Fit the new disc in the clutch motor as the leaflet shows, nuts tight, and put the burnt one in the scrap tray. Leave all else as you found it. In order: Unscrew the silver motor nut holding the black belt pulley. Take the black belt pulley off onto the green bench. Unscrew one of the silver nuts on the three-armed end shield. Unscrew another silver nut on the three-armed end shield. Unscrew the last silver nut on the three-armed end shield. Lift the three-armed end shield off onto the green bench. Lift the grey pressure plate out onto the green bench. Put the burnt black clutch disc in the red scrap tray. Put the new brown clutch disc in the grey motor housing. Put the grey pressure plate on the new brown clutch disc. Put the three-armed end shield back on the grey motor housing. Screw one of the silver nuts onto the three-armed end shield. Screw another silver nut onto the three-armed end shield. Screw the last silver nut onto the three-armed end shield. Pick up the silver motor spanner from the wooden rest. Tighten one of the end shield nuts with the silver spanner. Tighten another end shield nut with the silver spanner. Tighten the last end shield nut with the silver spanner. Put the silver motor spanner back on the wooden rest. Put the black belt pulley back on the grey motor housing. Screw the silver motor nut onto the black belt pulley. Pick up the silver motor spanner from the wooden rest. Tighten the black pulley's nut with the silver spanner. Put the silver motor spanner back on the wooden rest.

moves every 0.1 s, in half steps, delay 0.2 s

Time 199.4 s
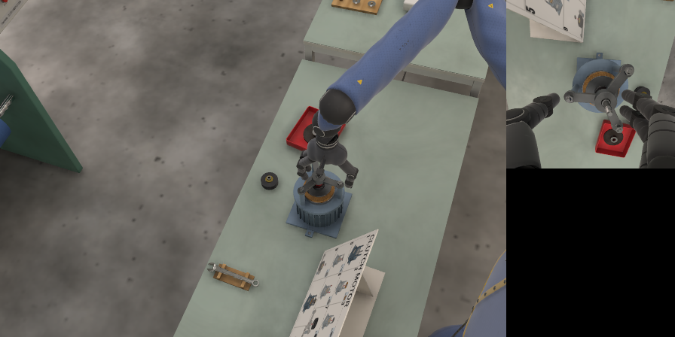C557 R510870476500600500408500539107t500434677i515564678m485564678e598751531

R498466502500480500500e508476491
R496468501500462500500
R493478505500442500500
R492490509500428500500e501486492
R492496511500422500500e500484490
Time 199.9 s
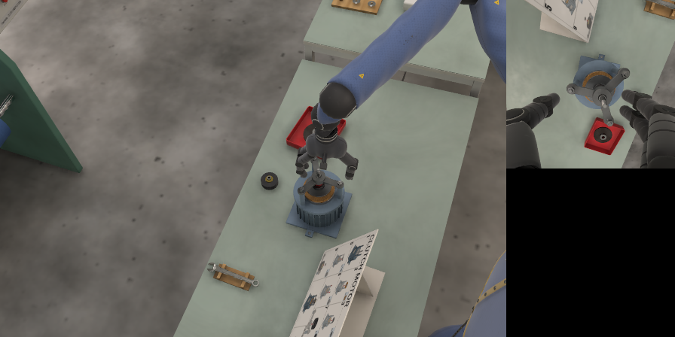C557 R510863477500600500402500519107t500434677i515564678m485564678e600746529

R492496511500422500500e500486490
R492498511500422500500e497490491
R492498511502420500500e497488491
R492496509500420500500e498486489
R492496509500420500500e498486489
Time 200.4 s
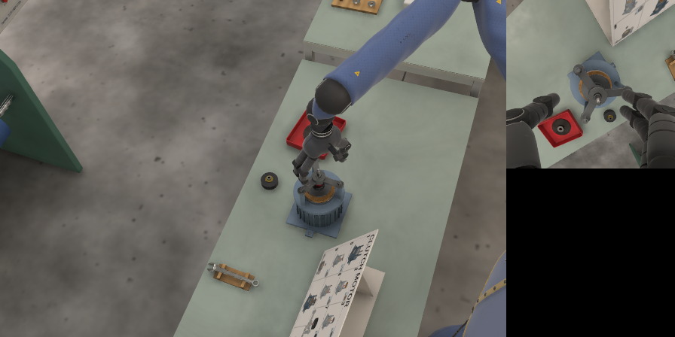C557 R507863480500600500415500448107t500434677i515564678m485564678e600741526

R490498510500420500500e498486489
R490498510500422500500e496488489
R492498509500424502500e498488489
R494502509500428502500
R495514505502444500500
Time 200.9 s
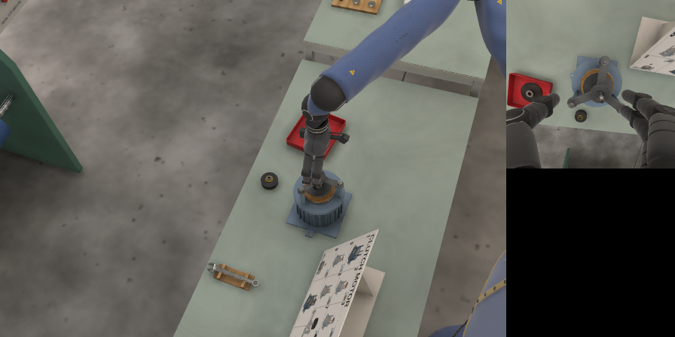C557 R505863484500600499474500403107t500434677i515564678m485564678e599736522

R495524503502462500500e486524510
R496526499500480500500e490538521
R500520500e494538523
R502510498
hold
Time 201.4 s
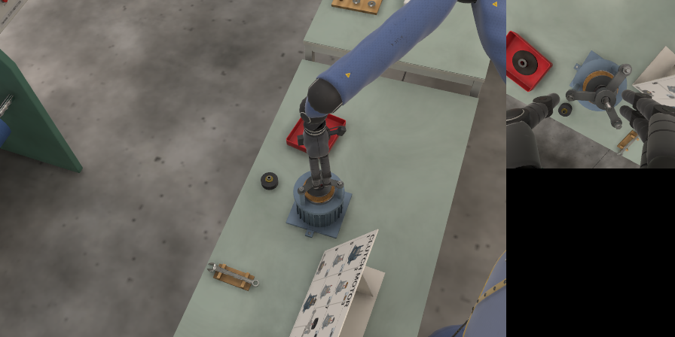C557 R503868486500600500513499401107t500434677i515564678m485564678e597739523

hold
hold
R480498484
R464498471
R475502459
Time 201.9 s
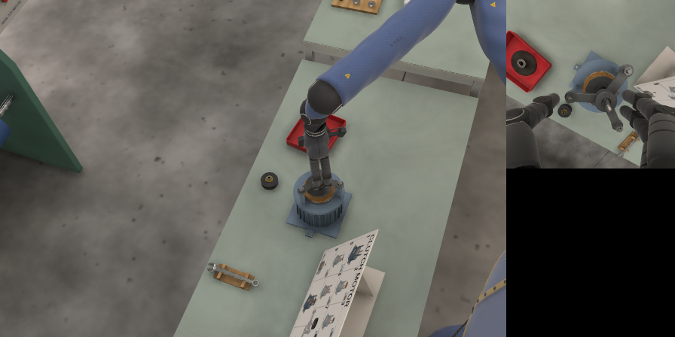C557 R503869485500600500512500401107t500434677i515564678m485564678e597741524

R498504457
R515502472
R523498496
R518498511
R515500517
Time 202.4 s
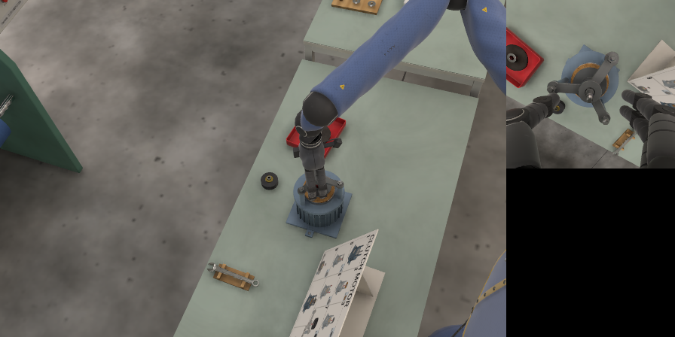C557 R500870477500600500513500401107t500434677i515564678m485564678e591742521

R518500515t500497500e513500508
R524500512t500495500
R530500505t500495500
R527502495
R517500485t500504501
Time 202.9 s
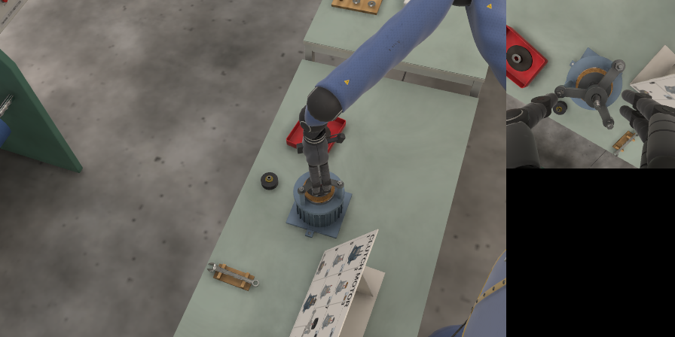C557 R503870481500600500515501401112t500430676i515564678m485564678e595740523

R509500481t500506501
R513498482t500507501
R520498489t500509501
R512494512t500510501
R494492533t500504500
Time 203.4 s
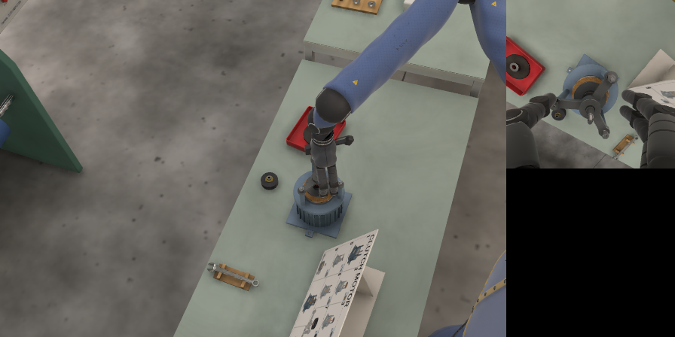C557 R508870479500600500512500401111t500430676i515564678m485564678e597741524

R458494521t500499500e477504490
R430498496
R447500468t500498500
R485504457
R515500474
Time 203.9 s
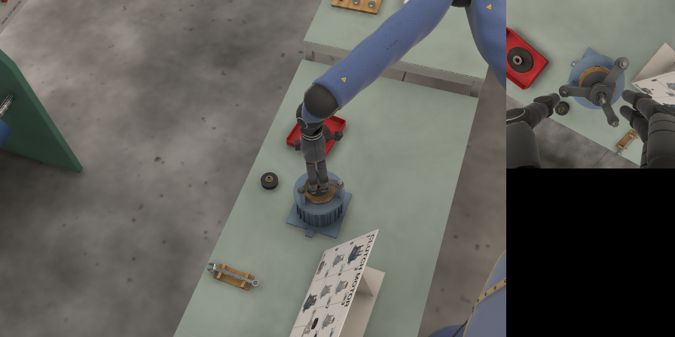C557 R499870482501600499512499401107t500435677i515564678m485564678e594741523

R525498496
R518498511
R515500517
R520502516t500496500
R524502512t500494499
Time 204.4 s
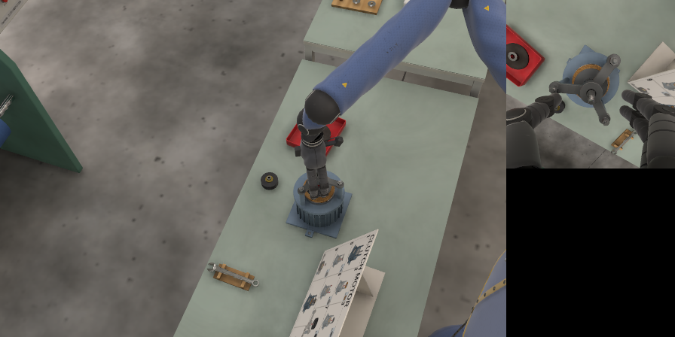C557 R501870478499600500515500401103t500438677i515564678m485564678e593742522

R530504505t500495499e513502508
R525504494
R515500484t500504501
R510498479t500505501
R513498482t500507501
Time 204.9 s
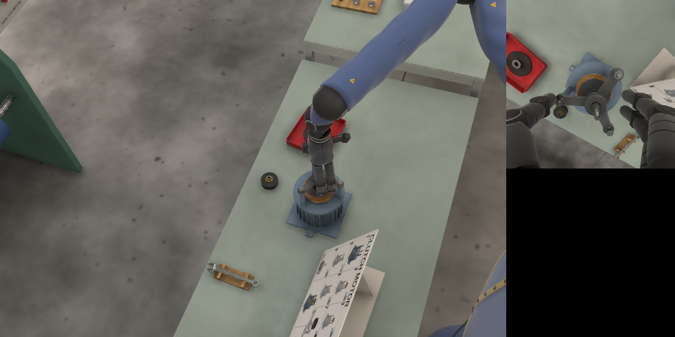C557 R506870481500600500513500401113t500429676i515564678m485564678e597741524

R520498491t500509501
R512494514t500509501
R494492532
R458494521t500499500
R430498496e444506472
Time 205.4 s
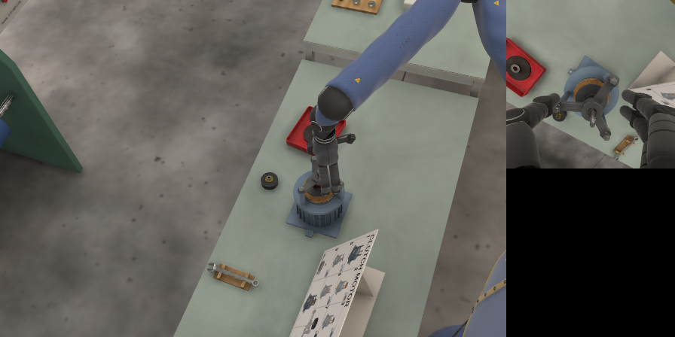C557 R509870481500600500512500401105t500436677i515564678m485564678e599741525

R447502468
R485504457
R517500473
R525496496
R518498511
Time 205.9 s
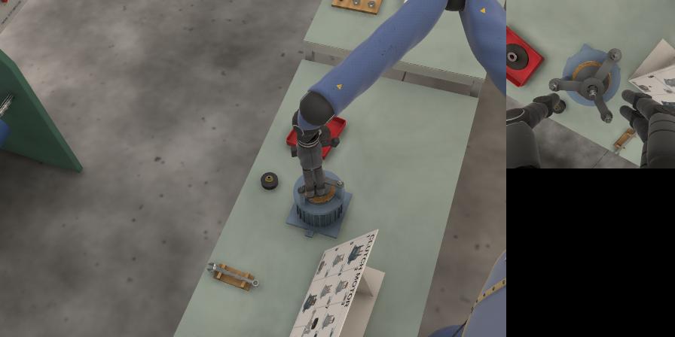C557 R499870477501600500512500401107t500434677i515564678m485564678e590742521

R515502517
R518502515t500496500
R524502512t500494500
R528504505
R523504494
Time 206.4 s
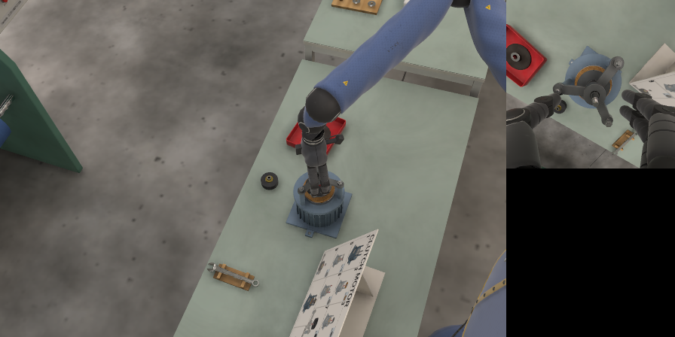C557 R502869480499600501515501401107t500434676i515564678m485564678e594741523

R515500484
R510500479t500505501
R515500482t500507501e506500503
R522498492t500510501
R512494514t500510501
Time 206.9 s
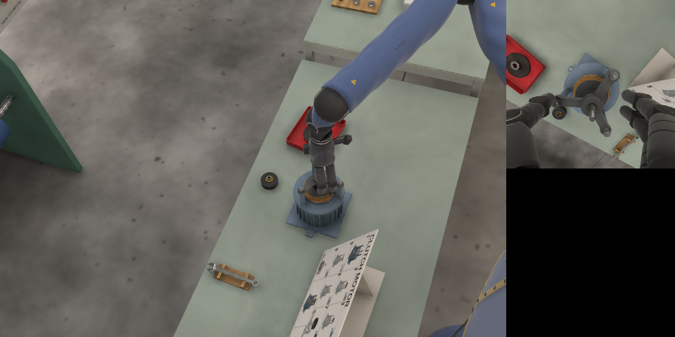C557 R507870479500600500512500401115t500426676i515564678m485564678e597742524

R498492534
R476494532t500499500
R462496520
R473498505
R490498498
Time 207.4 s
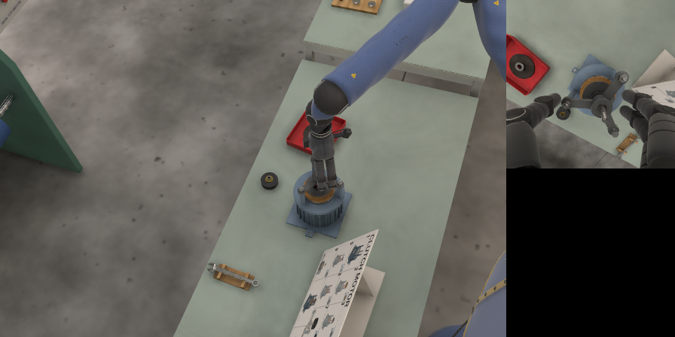C557 R506869485500600499512499401106t500436677i515564678m485564678e599742526

hold
hold
hold
R482498485
R466498472e463500479
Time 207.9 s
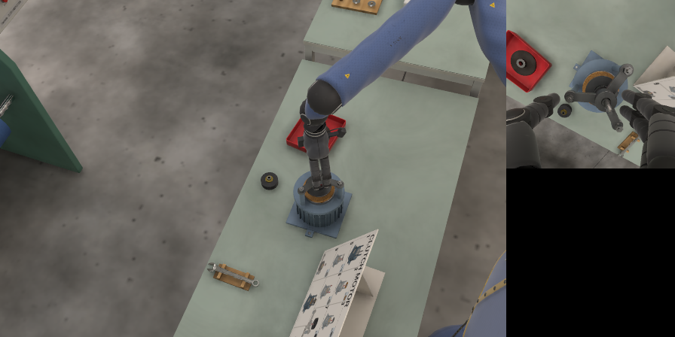C557 R503869485500600500512500401107t500435677i515564678m485564678e597742525

R475502459
R496504455
R515502474
R523498498
R518496511
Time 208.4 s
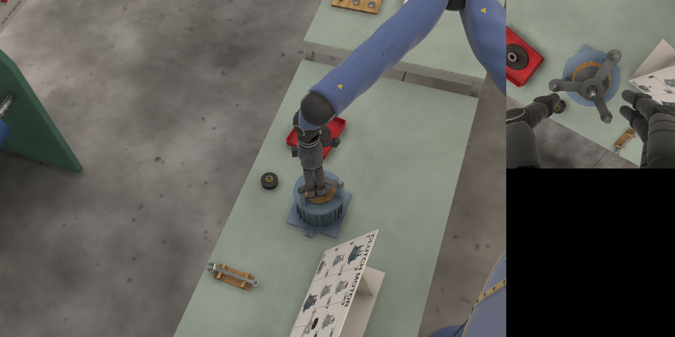C557 R499871477501600500512500401107t500435677i515564678m485564678e590742521

R516500515
R520500514t500497500
R525500510t500497499
R528502503
R521502494
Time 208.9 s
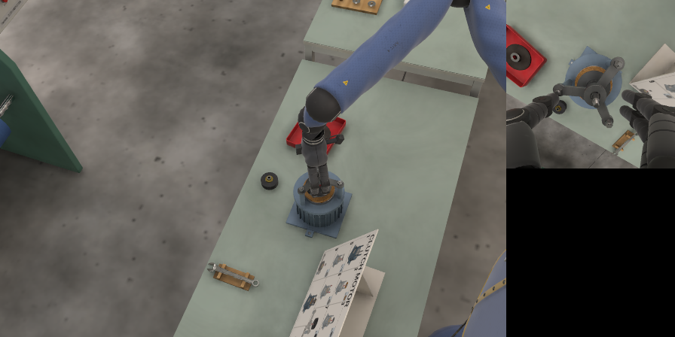C557 R502870480500600500515500401110t500431676i515564678m485564678e594742523

R513500486t500505501
R509498481t500506501e500500500
R515498482t500508501e506500503
R520498489t500510501e515502509
R512496512t500510501
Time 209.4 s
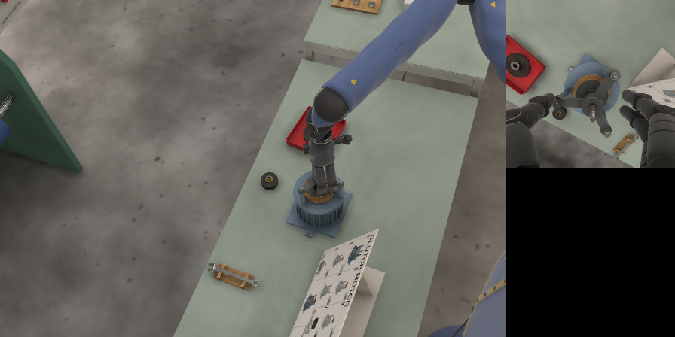C557 R507870479500600500512500401113t500428676i515564678m485564678e597741524

R494492532t500504501
R458494521t500498500
R430498496
R449502469t500497500
R485504457e474502485
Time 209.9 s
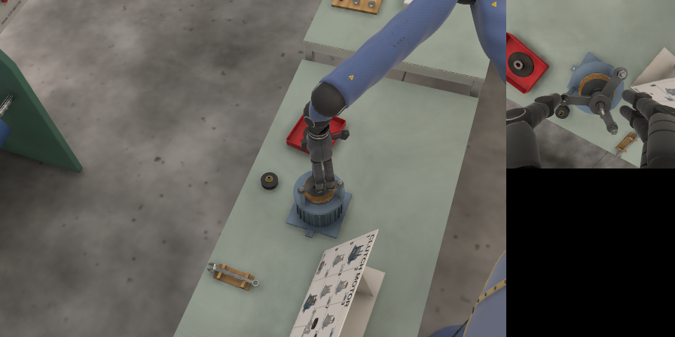C557 R503870483500600499512499401106t500436677i515564678m485564678e597742525

R515500474t500499500
R525496496
R518498511
R515502517
R518500513
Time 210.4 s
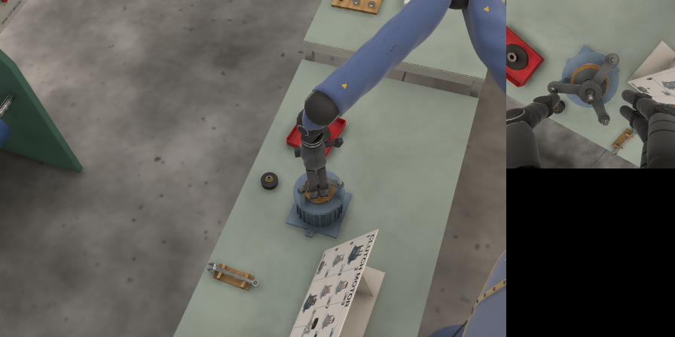C557 R501870478499600500514500401106t500435677i515564678m485564678e592742522

R523500508
R524502500
R519502493
R513500484t500505501
R512500480t500506501
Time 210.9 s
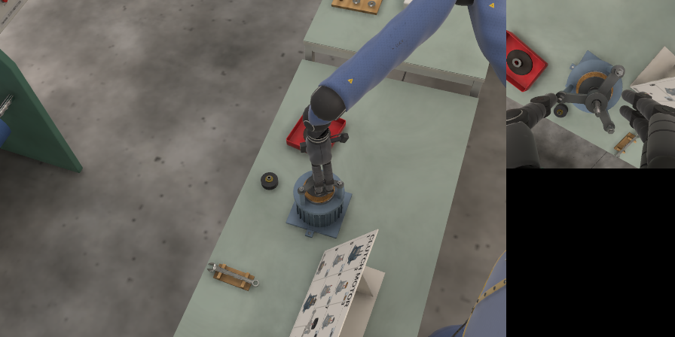C557 R505870481500600500513500401112t500430676i515564678m485564678e596742524

R517500483t500508501
R520500491t500510501
R512496514t500509501e516500511
R494492532t500503500
R458494519t500498500
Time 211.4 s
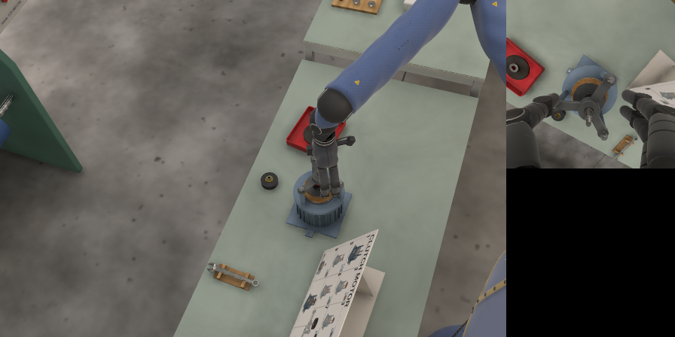C557 R509870479500600500512500401105t500436677i515564678m485564678e598742525

R430498496t500496500
R446502470
R485504457
R517500473e502500500
R525496496e517498509
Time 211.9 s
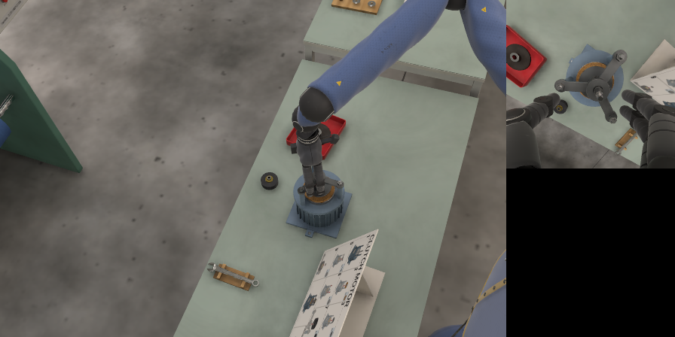C557 R498871479501600500512499401107t500434677i515564678m485564678e591743522

R518498511e516502511
R515502517t500499499
R518500515
R523502510
R524502500
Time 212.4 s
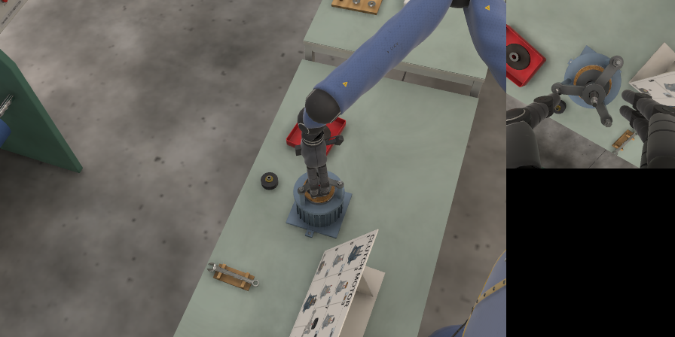C557 R501870480500600500515500401107t500434677i515564678m485564678e593741522

R520502491
R513500484t500504501
R510500479t500505501
R517500483t500507501
R522498492t500510502
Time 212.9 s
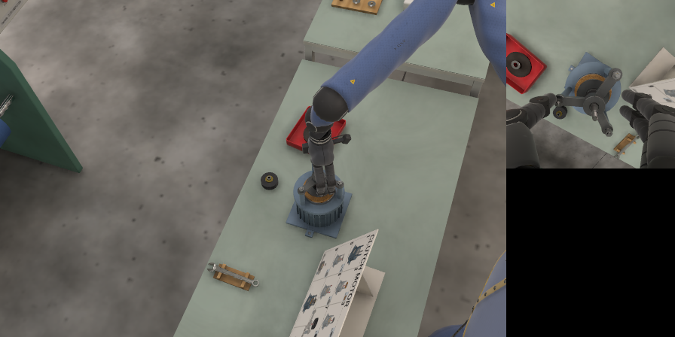C557 R506870480500600501512501401113t500428676i515564678m485564678e597741524

R512496514t500509501
R498492534t500503501
R476494532t500498500e496504501
R462496518e477502490
R471498503
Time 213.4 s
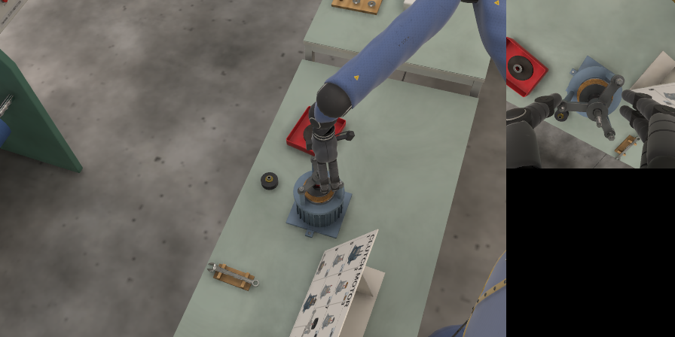C557 R508870484500600500512500401104t500437677i515564678m485564678e600742526

R490498498
hold
hold
hold
hold
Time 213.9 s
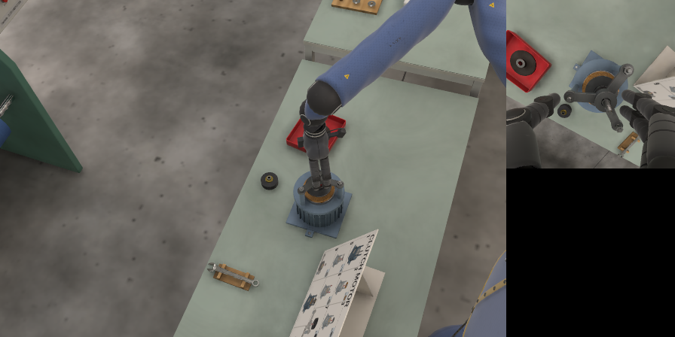C557 R503870485500600500512500401106t500435677i515564678m485564678e597742525

R499486496500498500500
R501472496500494500500
R499464494502480500500
R497466491502462500500
R496478487500442500500e497478483
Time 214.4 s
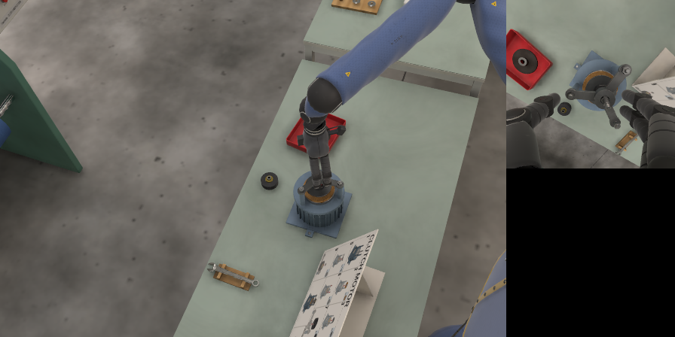C557 R503866485500600500516500401106t500435677i515564678m485564678e598740524

R495492485500428500500e493480481
R495496483500422500500e489482480
R495498481500422500500e490490486
R495496483500422500500e489512502
R495496483500420500500
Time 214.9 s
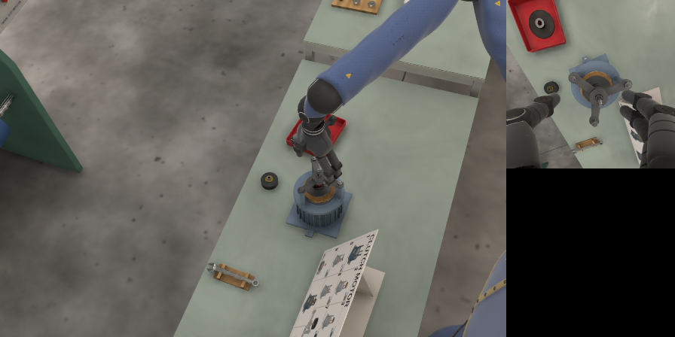C557 R502863482500600500570500429106t500435677i515564678m485564678e597734519

R495498483498420500500
R495498481500420500500
R495498483500422500500
R495496483500422500500e490506498
R493498482500422502500e489512502
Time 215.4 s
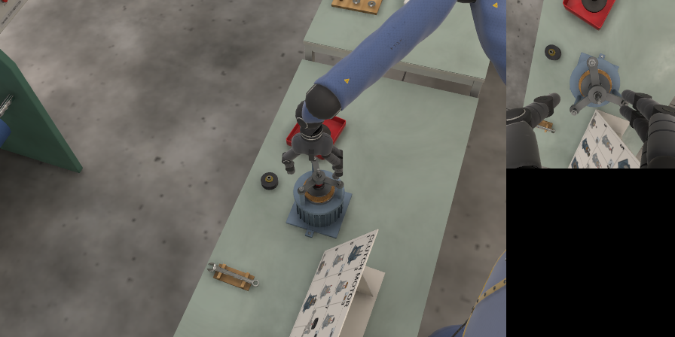C557 R500863478500600500600500497106t500435677i515564678m485564678e594732516

R495504485500428500500e489500494
R496514487500444500500e485500491
R498524489500462500500e484508497
R499526494500482500500
R501520496
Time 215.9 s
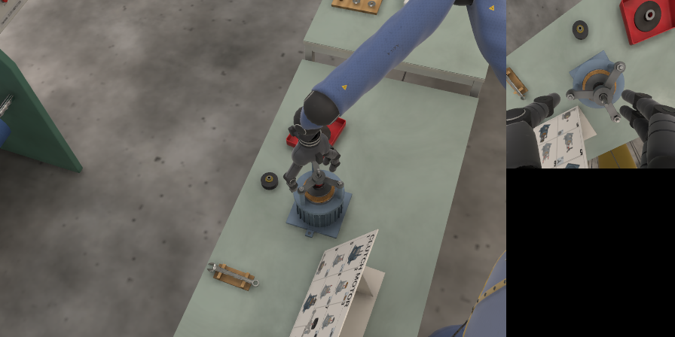C557 R499865475500600500583500556106t500435677i515564678m485564678e591732514

R502510498
hold
hold
hold
R519498487
R536500480
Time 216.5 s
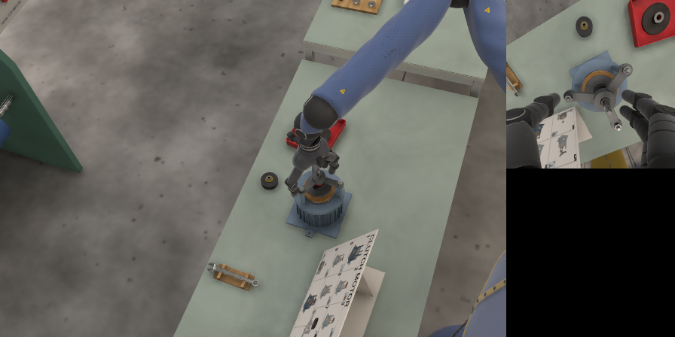C557 R499869475500600500580500560106t500435677i515564678m485564678e589734514

R544502494500498500500
R537502511e529518532
R513502519e516530533
R491500517e500530522
R481498505
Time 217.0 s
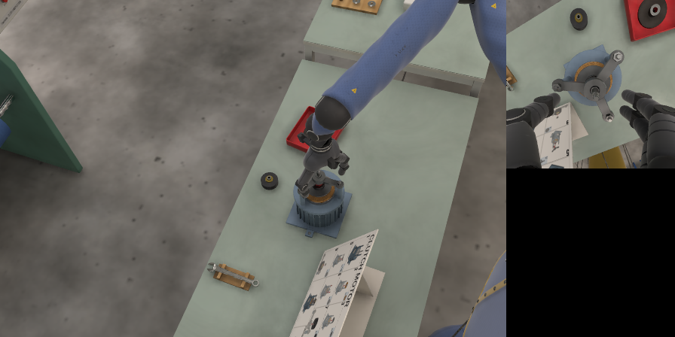C557 R507870474500600500580500561106t500435677i515564678m485564678e595734518

R478498500t500499500
R477498506t500496499
R477498514
R484500520t500499499
R497500518t500504500
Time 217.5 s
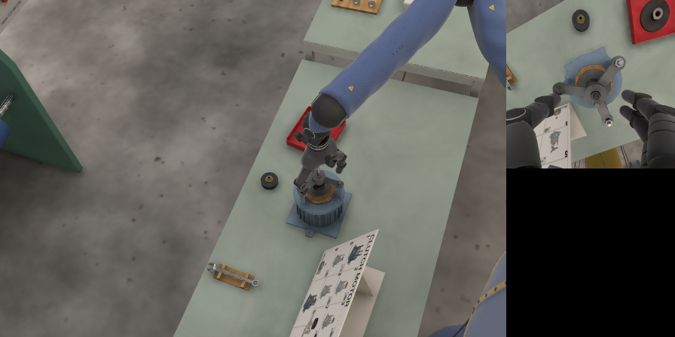C557 R504870475500600499578500563108t500433677i515564678m485564678e593738520

R507496516
R512496514t500508501
R505498515t500510502
R497498516t500512502
R482496499t500511502
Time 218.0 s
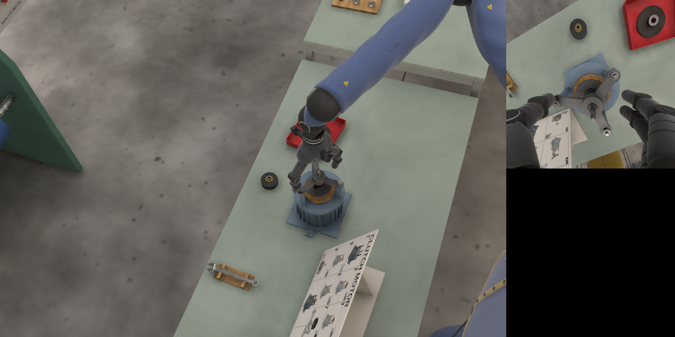C557 R502870480500600500580500561115t500426675i515564678m485564678e594739521

R474492475
R501494447t500499500
R536496435t500496500e502492498
R551500466t500497499e522496512
R544502506e531504522
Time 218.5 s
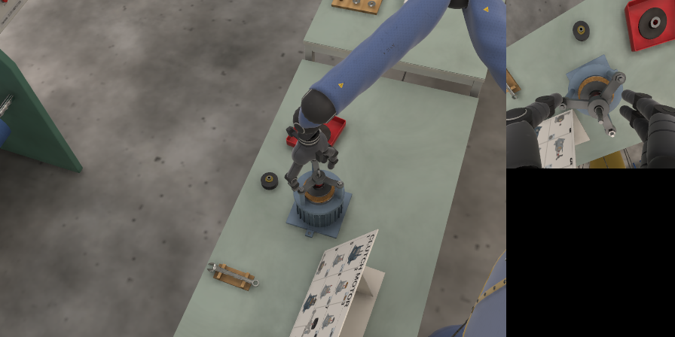C557 R499870477500600500580500560104t500437677i515564678m485564678e591739519

R517504521e517508517
R491500517e499506504
R479500504
R478498500
R477498504
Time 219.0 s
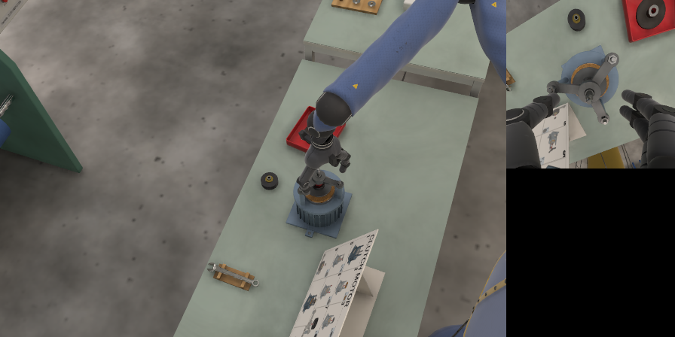C557 R507870476500600499579500561106t500435676i515564678m485564678e595738521

R478500512t500496501
R487502518t500500501
R495500517t500504501
R505498515502504500500t500507501
R510496514t500508501
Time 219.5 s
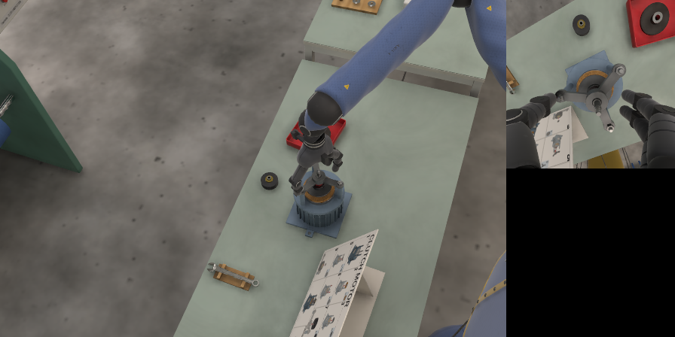C557 R502870478500600499579500562113t500428676i515564678m485564678e593739520

R507496518t500510501
R497498518t500512501
R482496499t500511501
R474492473t500504500
R501494447t500498500e480492484
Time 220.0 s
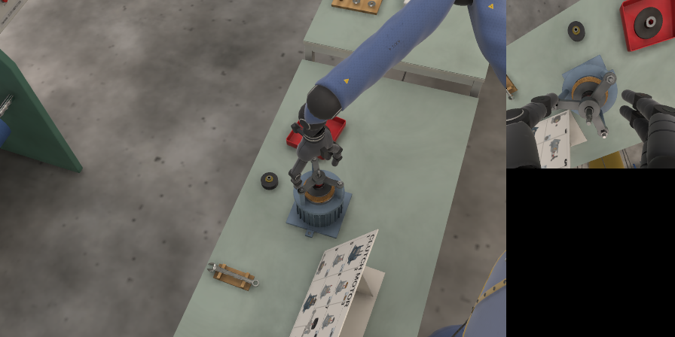C557 R502870483500600500580501560107t500434677i515564678m485564678e595739522

R536496435t500496500e501490494
R551498466t500497500
R544504506
R516504523
R491502517
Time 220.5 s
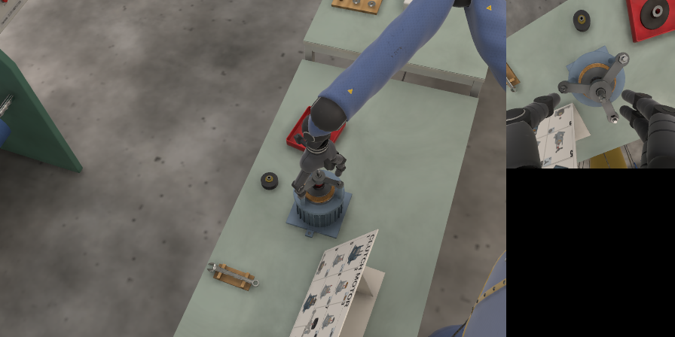C557 R505870473500600501580500560107t500435677i515564678m485564678e593737519

R479498502
R476496500
R477498506
R478500512t500496499
R487502518
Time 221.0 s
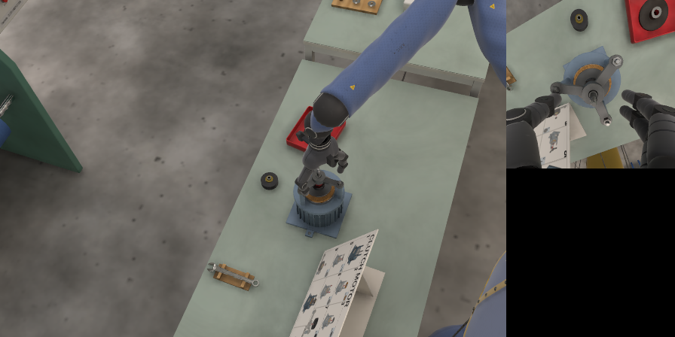C557 R505870475500600499578500562104t500437677i515564678m485564678e594738521

R495498517t500504500
R505496515t500506501
R510496514t500508501
R505498517t500510502
R497498518t500512502
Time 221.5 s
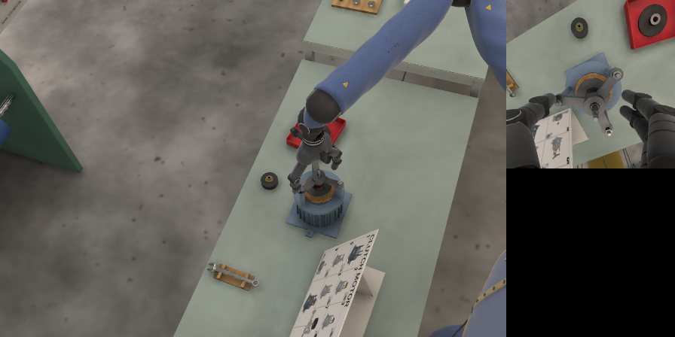C557 R502870479500600499580501561114t500427675i515564678m485564678e594739521

R482496499t500511501
R470492476t500505500e467496478
R481492458t500498500
R501494451t500495500
R508496469
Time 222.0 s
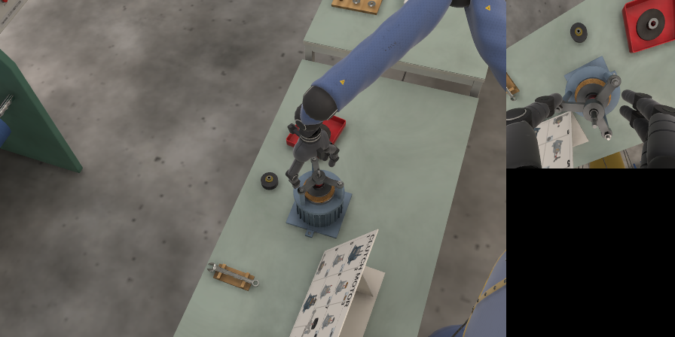C557 R499870481500600500580500560102t500439677i515564678m485564678e591739520

R504498489
hold
hold
hold
hold
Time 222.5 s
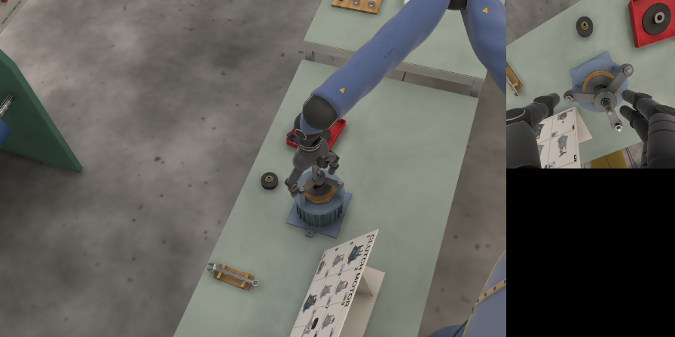C557 R499870475500600500580500560107t500434677i515564678m485564678e589738518

R501496496
R501496496
hold
hold
R521498485
R540498479
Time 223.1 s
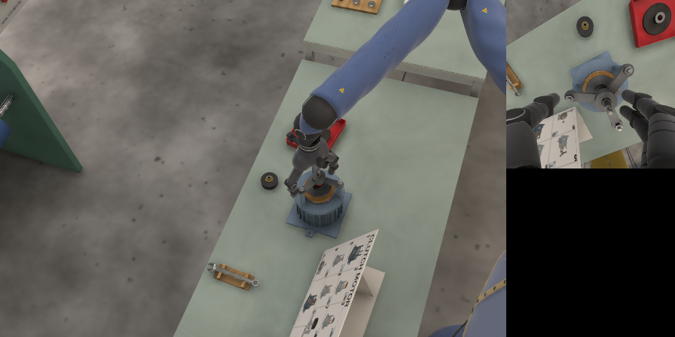C557 R499869474500600500580500560107t500434677i515564678m485564678e589738518

R545500496
R538502515
R515504521
R491502515e496504499
R481498503
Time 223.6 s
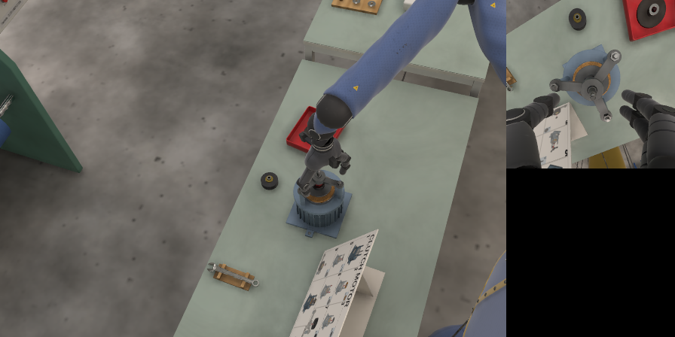C557 R508870475500600500580500560107t500434677i515564678m485564678e595738521

R478498500
R477500504
R479500513t500498500
R487500516t500501500
R495500517t500504500
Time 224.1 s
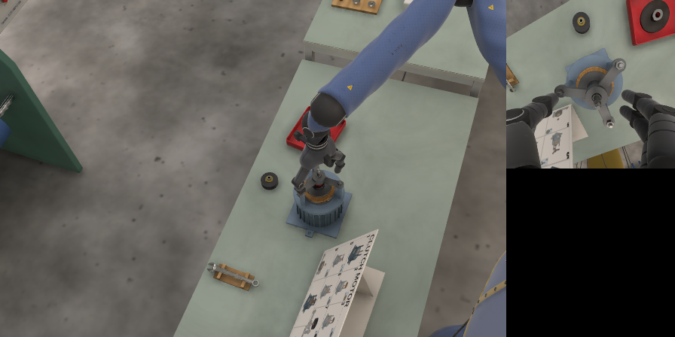C557 R503870476500600499579501562110t500431677i515564678m485564678e593738520

R505498515t500506500
R512498514t500507500
R507498518t500509501
R497498518t500511501
R480496498t500510501
